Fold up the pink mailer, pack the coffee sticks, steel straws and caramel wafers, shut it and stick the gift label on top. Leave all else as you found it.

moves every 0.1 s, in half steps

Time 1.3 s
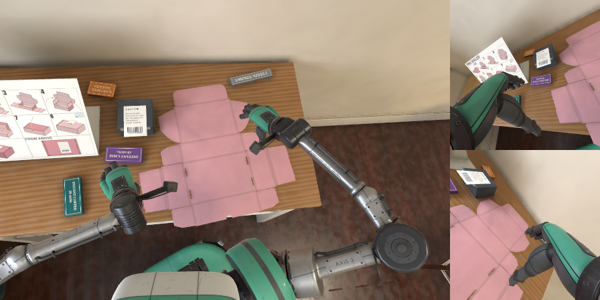C570 R550723342500600499451501587096t515488623i521606624m504606625r487607622l472604602e610656254 L462717294500600499550499413096t515512623i521394624m504394625r487393622l472396602e400676231

hold
B500497498
B499490492
B498480484
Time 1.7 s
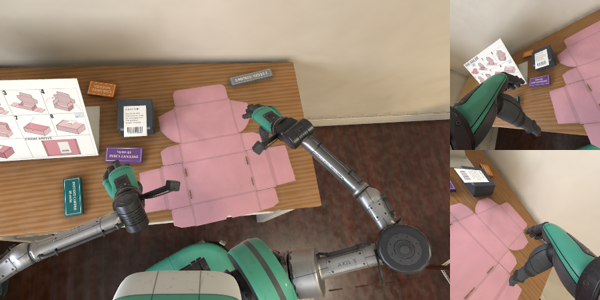C570 R554723343501600500453501588096t515488623i521606624m504606625r487607622l472604602e612656254 L465717296501600499549499413096t515512623i521394624m504394625r487393622l472396602e402676233

B496471476
B495462470
B495456465
B494452462
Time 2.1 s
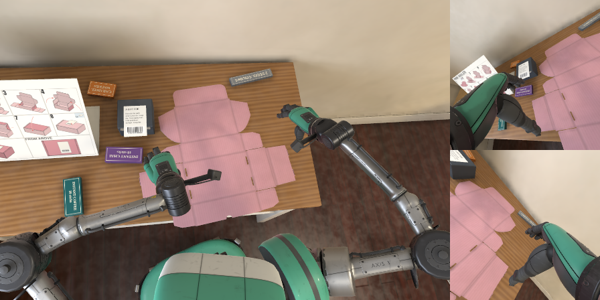C570 R585723344500600499461501592096t515488623i521606624m504606625r487607622l472604602e631656251 L491717306500600499540499408096t515512623i521394624m504394625r487393622l472396602e419676247

B493451460
B493450460
B494453461
B495457465
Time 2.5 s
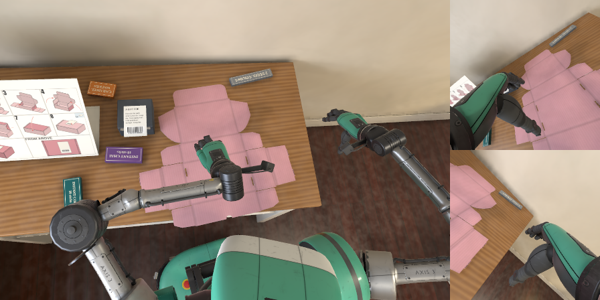C570 R621723342500600499472501596096t515488623i521606624m504606625r487607622l472604602e656656244 L524717315500600499529499404096t515512623i521394624m504394625r487393622l472396602e446676265

B496464471
B496472478
B498482485
B499491493
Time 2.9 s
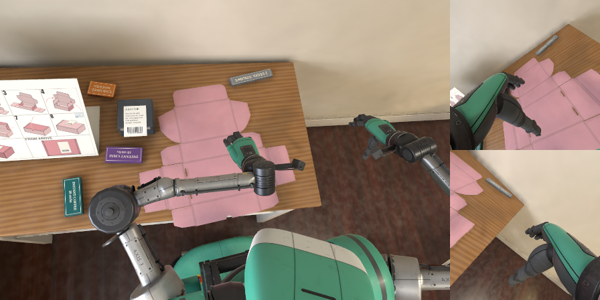C570 R639723339499600499478500597096t515488623i521606624m504606625r487607622l472604602e671656238 L541717317500600499524499403096t515512623i521394624m504394625r487393622l472396602e462676274

hold
R494498500
hold
hold
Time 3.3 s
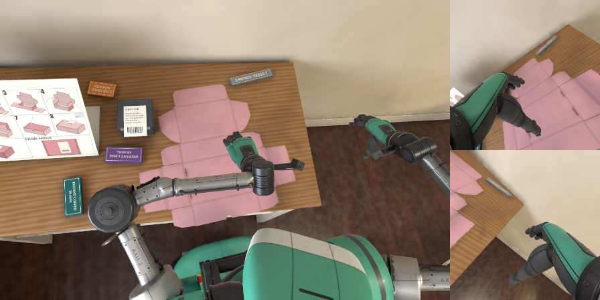C570 R639723339500600499478501597096t515488623i521606624m504606625r487607622l472604602e671656238 L540717318500600499524499403096t515512623i521394624m504394625r487393622l472396602e463676274

hold
hold
hold
hold
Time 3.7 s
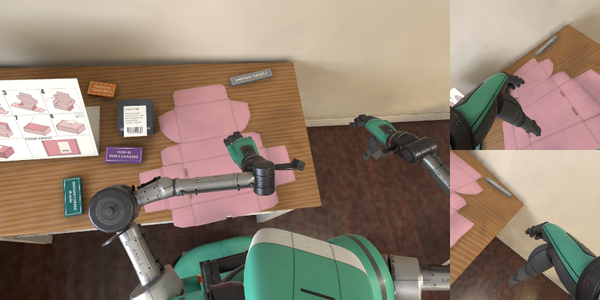C570 R639723339500600499478501597096t515488623i521606624m504606625r487607622l472604602e671656238 L540717318500600499524499403096t515512623i521394624m504394625r487393622l472396602e463676274

R499490498e510506497 L499490498e501510504
R501474498e519508495 L501474498e505516503
R501458498502500501500e522498496 L501458498502500499500e508508500
R501448498e520488499 L501448498e512500497
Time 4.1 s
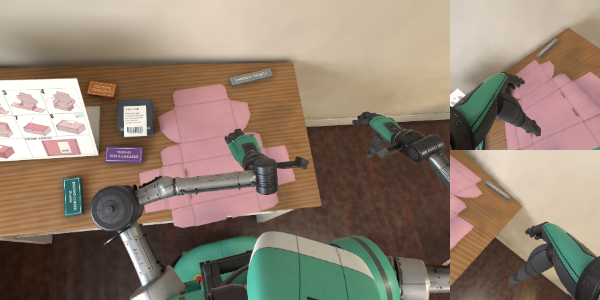C570 R639717339499600500478500597096t515488623i521606624m504606625r487607622l472604602e674657237 L540710317500600500524500403096t515512623i521394624m504394625r487393622l472396602e464678275

R499444498e517482502 L499444498e513492496
R500452500e514480505 L500454500e511488495
R498460501e512478505 L500460500e510486493
R499460502e510474506 L498460501e510484493
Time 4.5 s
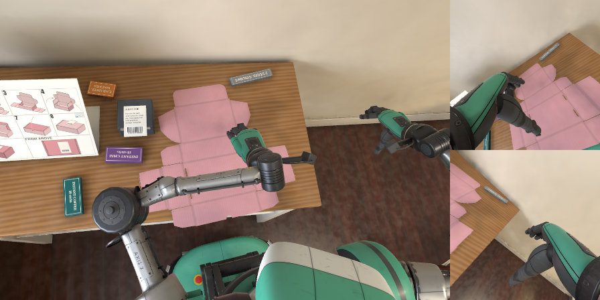C570 R639706339499600500478500597096t515488623i521606624m504606625r487607622l472604602e678653237 L540700317500600500524500403096t515512623i521394624m504394625r487393622l472396602e466675273

R500460500e510474506 L498462501e510484493
R500460500e510474506 L500460500e513488494
R500462500e508474506 L501464502e515494494
R500474500498500499500e506474507 L501476502e514502492
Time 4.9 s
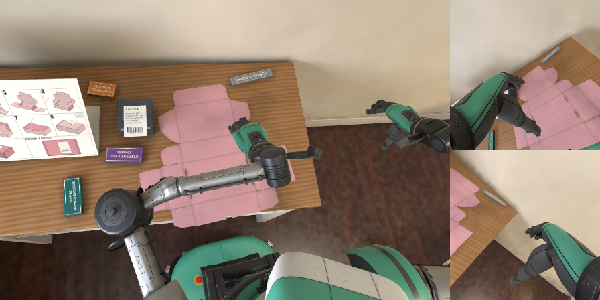C570 R639698339499600500478500597096t515488623i521606624m504606625r487607622l472604602e680647238 L540692317500600500524500403096t515512623i521394624m504394625r487393622l472396602e468673272

R501490502 L499492502498500501500e513516496
R499500502 Le510518499
hold
L500496500
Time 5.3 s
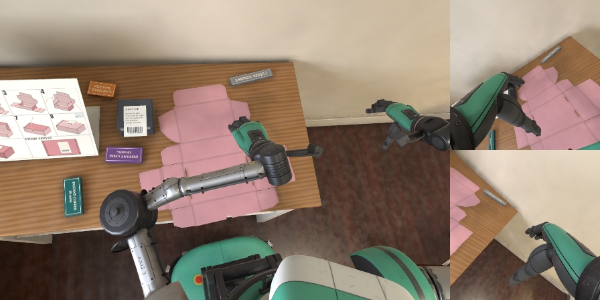C570 R639698339500600499478501597096t515488623i521606624m504606625r487607622l472604602e680645239 L540692318500600499523499403096t515512623i521394624m504394625r487393622l472396602e470675271

hold
E501500
E517501
E545502
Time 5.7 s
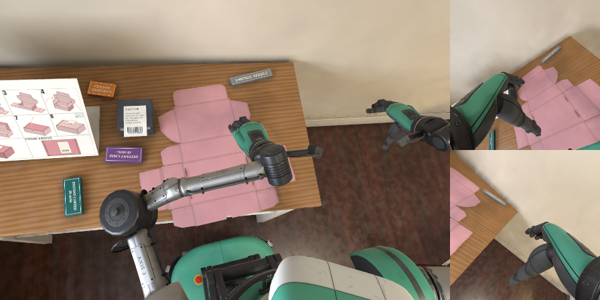C570 R639698339500600499478501597096t515488623i521606624m504606625r487607622l472604602e680645239 L540692317500600499523499403096t515512623i521394624m504394625r487393622l472396602e470675271

E578503
E599504
E601505
E581504
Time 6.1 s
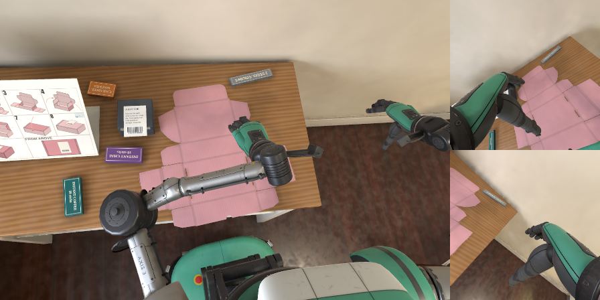C570 R639698339500600499478501597096t515488623i521606624m504606625r487607622l472604602e680645239 L540692318500600499523499403096t515512623i521394624m504394625r487393622l472396602e470675271

hold
hold
hold
hold
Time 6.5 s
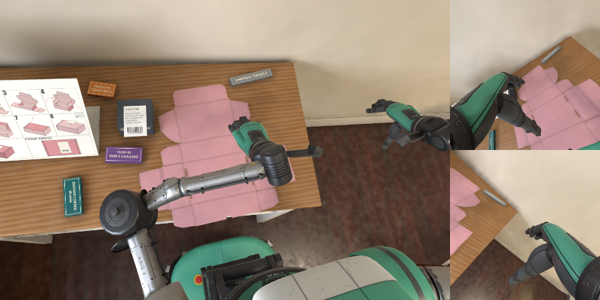C570 R639698339500600499478501597096t515488623i521606624m504606625r487607622l472604602e680645239 L540692318500600499523499403096t515512623i521394624m504394625r487393622l472396602e470675271

hold
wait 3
Ri498500500m500487500r500495501
Ri496500500m500461491r500472499l501485506
Ri495500500m501443468r501440477l505454502
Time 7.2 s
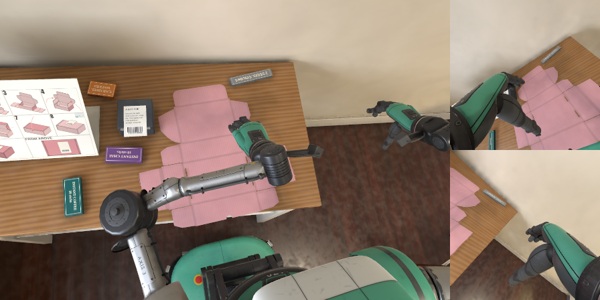C570 R639698339500600499478501597089t515488623i518605624m504579622r487589622l472596606e680645239 L540692318500600499523499403096t515512623i521394624m504394625r487393622l472396602e470675271

Rm502453453r502441452l507437478
Ri498500500m502476459r505465447l506452454
Rr502492467l504480457
hold
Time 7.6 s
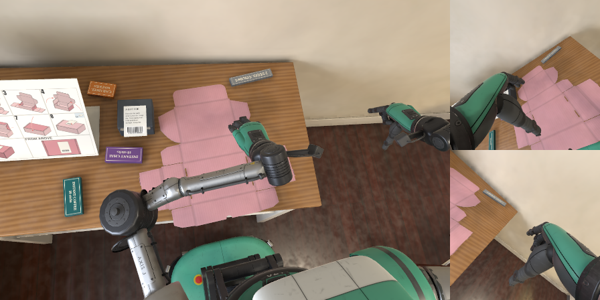C570 R639698339500600499478501597072t515488623i516605624m506543575r490540568l478538564e680645239 L540692318500600499523499403096t515512623i521394624m504394625r487393622l472396602e470675271

Rr500500497l501500496
Rl501500498
Rr500500499 Li499500500m500513500r500505501
Rl500501498 Li497500500m500539491r500528499l501515506
Li495500500m501557468r501560477l505546502
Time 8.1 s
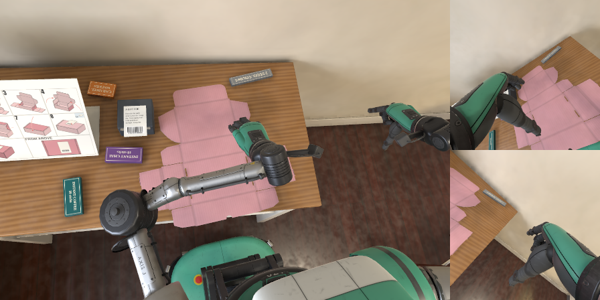C570 R639698339500600499478501597072t515488623i516605624m506543574r490540566l479538560e680645239 L540692318500600499523499403095t515512623i520394624m504410624r487402623l472398604e470675271

Li495500500m502547454r502559452l507563478
Lm502524459r504535447l506548454
Lr503508466l504520458
Lr500500488l501502479
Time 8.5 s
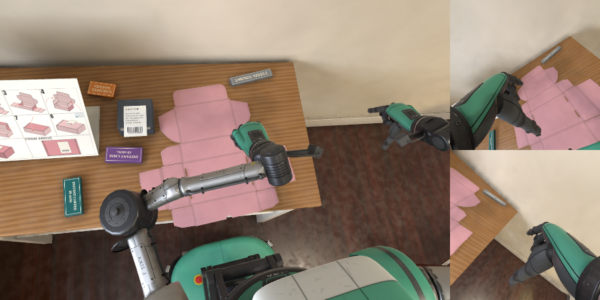C570 R639698339500600499478501597072t515488623i516605624m506543574r490540566l479539560e680645239 L540692318500600499524499403072t515512623i515395624m506457576r490460569l479462567e470675271

Lm500500498l500499493
Lr499500499l500499497
Lr500500499
hold
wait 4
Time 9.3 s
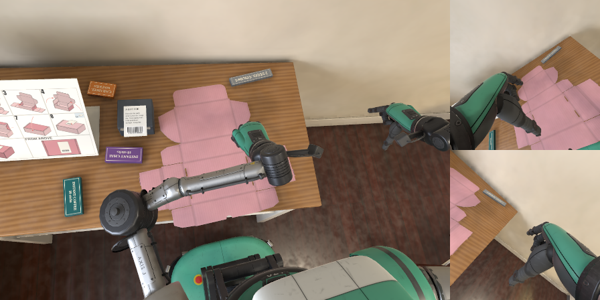C570 R639698339500600499478501597072t515488623i516605624m506543574r490540566l479539560e680645239 L540692318500600499523499403072t515512623i515395624m506457574r490460566l478461560e470675271

R460518495500490500500t500503501i500497501l500500499 L487520496502500501500t500497501i500502501e476492489
R419536492500478500500t500509502i500492502m500500498r500500498l500501498 L473540492504500501500i500505502e453484476
R399544488502472501500t500503501i500498501m500501500r500500499l500500499 L465548492504500501500t500496501e446480470
R401544489502472501500r500500501 L463550490t500496501i500508502l501500499e452490470
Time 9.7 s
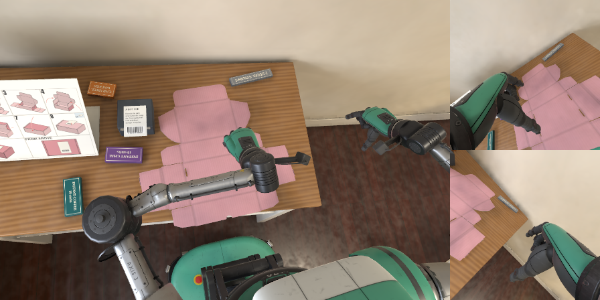C570 R623705337500600500463500593064t515493625i516601625m506544574r490540565l478539559e680650244 L535700316499600501523502403066t515509624i515399625m506457574r490460566l478461560e463673267

R403546489500474500500i500502499m500500501r500500501l500500501 L465550490504500499500t500483503i500520503m500500498r500500498l501500497e459508470
R403544489500474500500t500501500i500499500 L469548491t500495500i500503500m500500501r499500500l501500500
R403544489502474501500t500501500 L469548491504500501500t500498499i500499498m500500501r500500501
R403544489502474501500t500502500i500498500 L467550491t500503498i500494498m500500501l500500501
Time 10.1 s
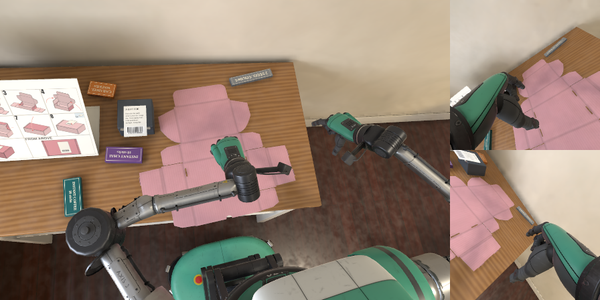C570 R602715335500600500445500584065t515493624i516601625m506543574r490540566l478539560e679668257 L528711314499600504524504403055t516501625i515406626m506457575r490460566l479461560e455676261

R404544487500474500500 L465548490504500501500t500498499i500500499
R404542487500472500500t500502500i500498500 L465548490504500501500t500490501i500509501m500500499r500500499l500500499
R403542489502472501500e450574550 L467548491504500501500t500497500i500502500m500499500r499500500l500501500
R403544489502474501500t500503500i500498500e445564547 L467550491504500501500t500497498i500504496m500500501r499500500l500500501
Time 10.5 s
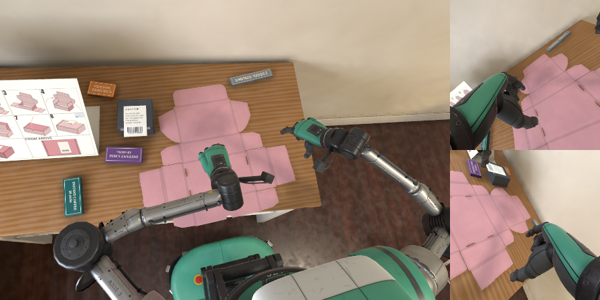C570 R581725333500600500429500571061t515495624i516599625m506543574r490540566l478539560e669687269 L520721313498600507523507403047t516496625i515411626m506456574r490460566l479461559e448680253

R403544489502474501500 L467550491504500501500t500495496i500504497m500500501r500500501l500500501
R405546490500474500500t499503500i499497500 L467548491504500501500t500487500i501512501m500500497r500499498l500499498
R412552490500472500500 L467548491t500501500i500500498m500500499r501500500l500500499
R420558490502470501500t500502500i500497500 L467548491504500499500t500501495i500501492
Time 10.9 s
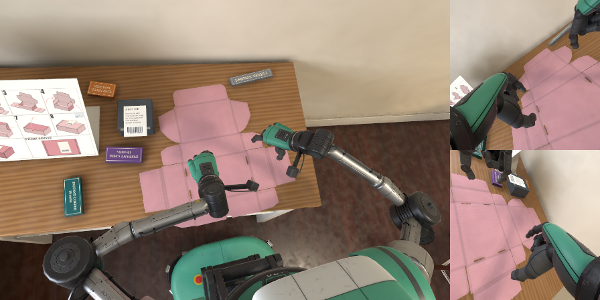C570 R561736331501600500416501555057t515498624i515596625m506543574r490540566l478539560e656699278 L513732311497600509523510403038t516490623i516418623m506456573r490460565l478461559e443684246

R430568491501468502500 L467550491t499503493i499497492r500500501e479508463
R438574491501466502500t500503500i500497500 L467550491504500501500t499497490i499501492m500500501e481506465
R446580491500464500500t500504501i500495501 L470550487504500501500t499496491i500503492e484508467
R450586492500464500500t500503500i500497500 L476550483504500501500t501495492i501504493
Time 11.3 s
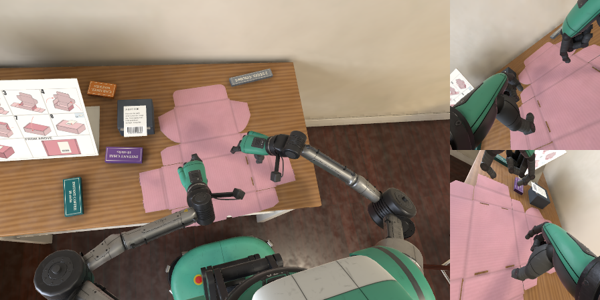C570 R548752329501600500405501531051t515501625i515591625m506543574r490540566l478539560e645707281 L507743308497599512523513404035t515488612i515419611m506456574r490460566l478461559e439686238

R452588495502464501500t500503500i500495500 L491552473t501495493i501504494
R456582494502466501500t500508500i500491500m500500498r500500498l501500499 L507556460502500501500t500493498i500506500m500500499r500500499
R474550495501480502500t500499500i500500501m499500500r499500500l501500500 L528560446t500500499i500502499m500501500r500501500
R492516498t500498500i500504500m500500501r500500501 L542562433502500501500t500500499m500500501r500500501
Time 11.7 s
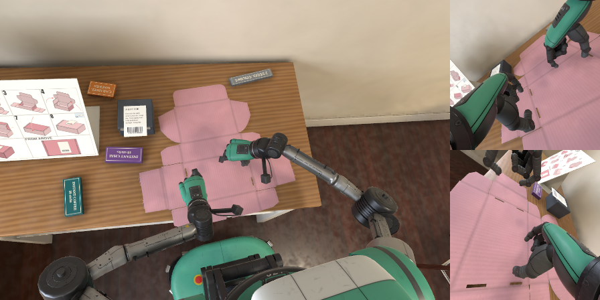C570 R541766328500600500401500512045t515505625i515587626m506543574r490540565l479539559e635712282 L509755299497599513523514404027t516483608i516424609m506457574r490460566l478461559e439691234

R502500501500500500500m500500501r500500501 L548556426508500502500m500500501r500500501e521546500
R502498501500500500500 L548552424515500504500e527552499
L546546426526500505500e534560497
L542538433531500507500e537562494
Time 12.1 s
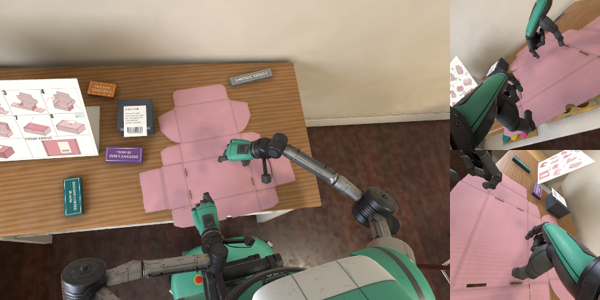C570 R541766328500600500401500512050t515503625i515591625m506543574r490540566l479539560e635712282 L519766283494596527522528407028t516483607i516423608m506457575r490460566l478461559e445702233

L526520458522500504500
hold
L500502500
hold
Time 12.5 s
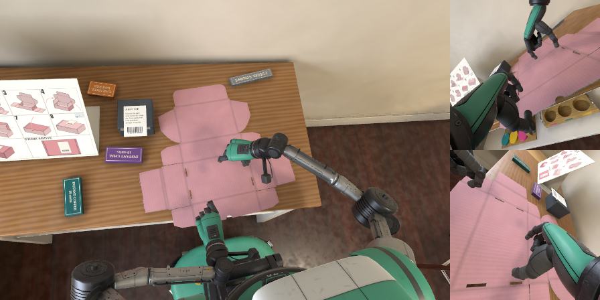C570 R541766328500600500401500512050t515503625i515591625m506543574r490540566l479539560e635712282 L521767280492594534522534409028t516483607i516423608m506457575r490460566l478461559e448708232

hold
hold
R501514496
R502530494
R500538494
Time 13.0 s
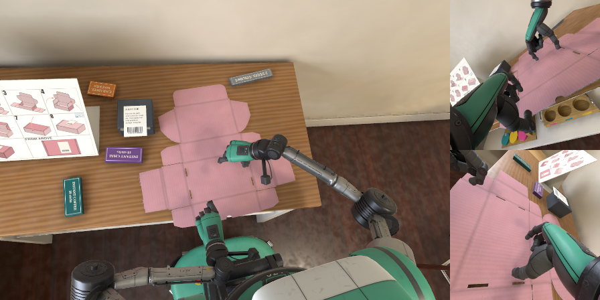C570 R541769328500600500401500512050t515503625i515591625m506543574r490540566l479539560e635713282 L521767280492594533522534409028t516483607i516423608m506457575r490460566l478461559e448708232

R500534494
R501520498
hold
R504512499t501502500
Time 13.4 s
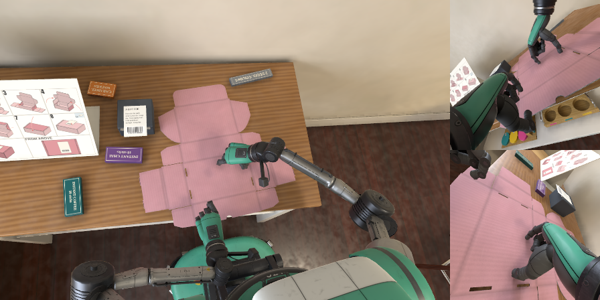C570 R540772327500600501401500512051t515501624i515591625m506543574r490540566l479539560e634714281 L521767280492594533522534409028t516483607i516423608m506457575r490460566l478461559e448708232

hold
hold
R504518499t501503500
R504524499
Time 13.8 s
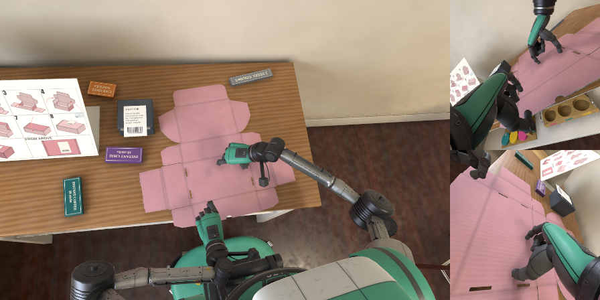C570 R540772327500600501401500512051t515501624i515591625m506543574r490540566l479539560e634714281 L521767280492594533522534409028t516483607i516423608m506457575r490460566l478461559e448708232

R504528499
R504534499
R504536499t500505501
R507538498i499500501
Rt501507501
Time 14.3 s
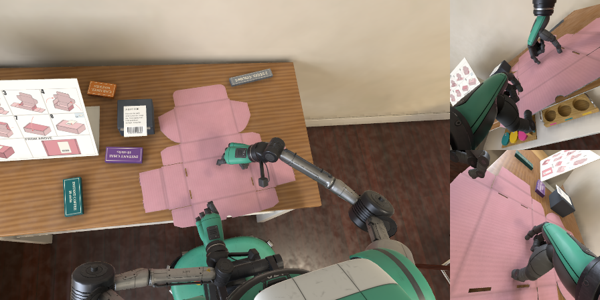C570 R540772327500600501401500512052t515500624i515590625m506543574r490540566l479539560e633714281 L521767279492594534522534409028t516483607i516423608m506457575r490460566l478461559e448708232

hold
Rt501508501i499502500
hold
R506540500t501509501 L501504504502500501500
R506542500 L506528500510506503500
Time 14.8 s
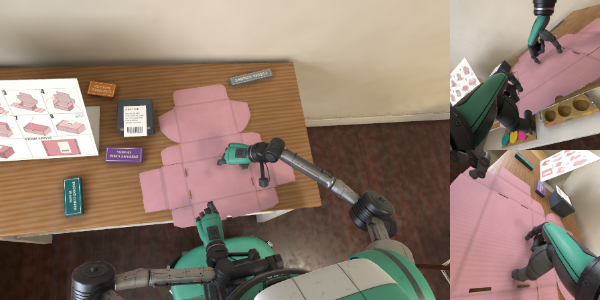C570 R540772327499600501401499512052t515500624i515589626m506543574r490540566l479539560e633715281 L521767279492594534522535409028t516483607i516423608m506457575r490460566l478461559e448708232

Rt502510501 L511552497517512505500
Rt502511501i500503499 L507558504513510504500
L500550516506504502500e515512506
Rt502512501i500503499 L493530533e506498514
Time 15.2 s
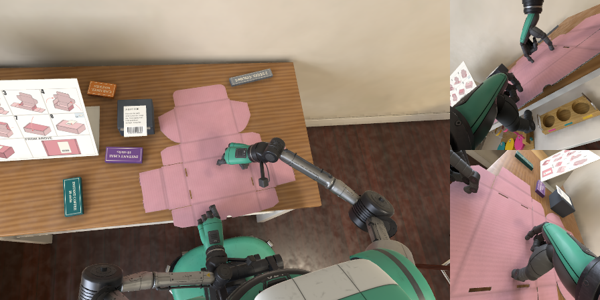C570 R540772327500600501401500512052t515500624i515590625m506543574r490540566l479539560e633714281 L523778280492590543515544411028t516483607i516423608m506457575r490460566l478461559e452712232

L489506545
Rt501513502 L488484542
L489466532
Rt501513501 L492454529
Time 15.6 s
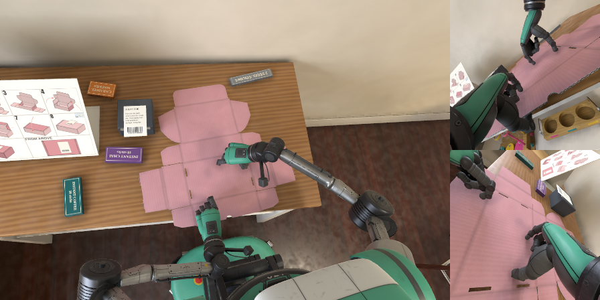C570 R540772327501600501401500512051t515501624i515590625m506543574r490540566l479539560e633714281 L521776287492590543515544411029t516484607i516423608m506457575r490460566l478461559e451709234

Rt501514501 L492450529
Rt501508501i500500501 L490450537e485472510
Ri500493501m500500499r500500499l500500499 L489454545e485472515
Rt500511500i501488501m500500497r500500497l500500497 L489462553500502500500t500498499e487474515
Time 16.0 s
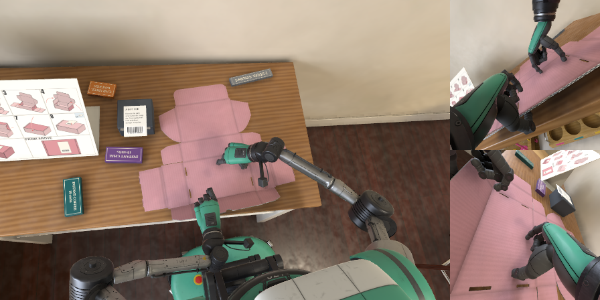C570 R540772327500600501401500512051t515501625i515591625m506543574r490540566l479539559e633714281 L519766293492590543515544411030t516485607i516423608m506457575r490460566l478461559e448704236

Rt500514500i501487500 L488472559498504499500e488474513
Rt501517500i502484500m500500497r500500497 L484484564492512500500t500497499e485466510
Rt501517501i502486501m500500497r500500497l501501498 L483496568486520498500e481458507
Rt501514501i502489501m500500497l501501498 L474510570490522499500e481462501
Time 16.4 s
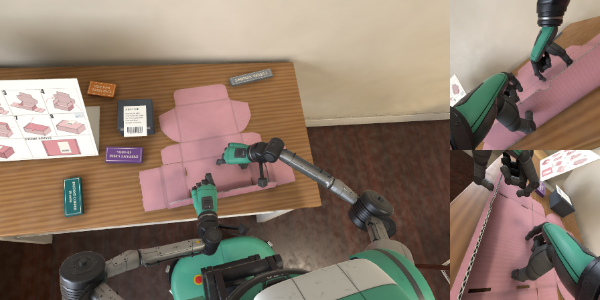C570 R540772327500600501401500513052t515499624i514589625m506544570r490540562l479539556e633715281 L517763304496592539508539408030t517485607i516423608m506457575r490460566l478461559e444698238

Rt500512501i501491501m500500497r500500497l501501498 L469516564496518499500e486472498
Rt500510501i501493500m500500497r500500497l500500498 L476516541498510499500
Rt500509501m500500497l500500498 L488510520500504500500t498498499
Ri501495500m500500497r500501498
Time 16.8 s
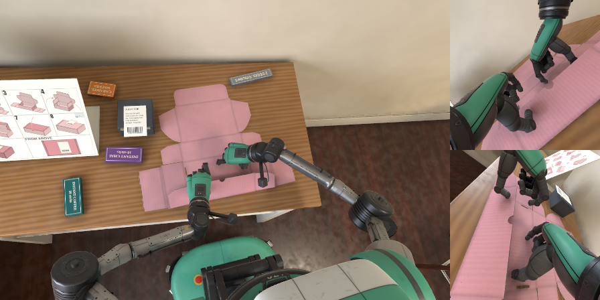C570 R540772327500600501401500513052t515499624i514589625m506544567r490540559l479540554e633714281 L514764311500593537500537407028t518483606i516423608m506457575r490460566l478461559e443694238

Rt501508501m500501498l500501499
Rt501507501i501496501m500501500r499502500 L493504509t497501501i500498501
Rt501506501m500500502l500500501 L492492492500496500500t497503502i499497502
Ri501497501m500500503r500500502l500499502 L489482472500490500500t496503502i500498501
